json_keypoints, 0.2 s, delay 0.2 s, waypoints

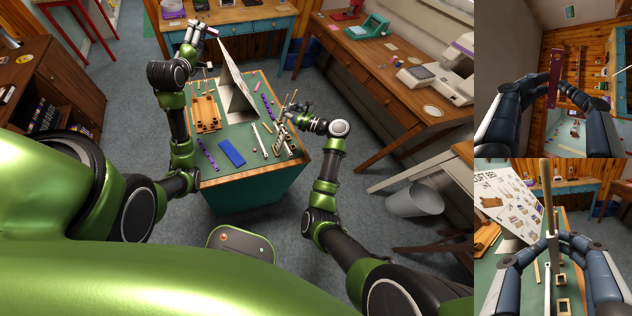R 716 -44 187, 80 52 -30, 54 -84 0, 11, tips 0 -14 145, 12 14 147, -12 14 147. L 665 315 466, 94 -7 33, 34 18 -92, 12, tips 0 15 144, 12 -13 146, -12 -14 146. Base. Camera 98 20 735, 47 15 -87, 30 -96 0
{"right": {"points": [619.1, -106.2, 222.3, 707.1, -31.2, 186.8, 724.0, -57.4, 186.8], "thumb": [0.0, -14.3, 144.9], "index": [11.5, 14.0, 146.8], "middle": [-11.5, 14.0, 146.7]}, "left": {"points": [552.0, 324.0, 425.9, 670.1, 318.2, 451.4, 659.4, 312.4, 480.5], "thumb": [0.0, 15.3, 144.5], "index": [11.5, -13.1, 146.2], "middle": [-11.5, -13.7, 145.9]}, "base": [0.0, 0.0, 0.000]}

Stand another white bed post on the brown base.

{"right": {"points": [590.1, -9.9, 266.5, 681.0, 60.6, 231.2, 691.9, 43.8, 231.1], "thumb": [0.0, -4.8, 141.2], "index": [11.5, 5.8, 144.0], "middle": [-11.5, 6.0, 143.8]}, "left": {"points": [552.1, 324.4, 425.6, 668.3, 317.6, 456.4, 661.5, 313.9, 474.9], "thumb": [0.0, 7.6, 141.7], "index": [11.5, -7.2, 144.3], "middle": [-11.5, -7.8, 143.9]}, "base": [-0.1, 0.5, 0.000]}
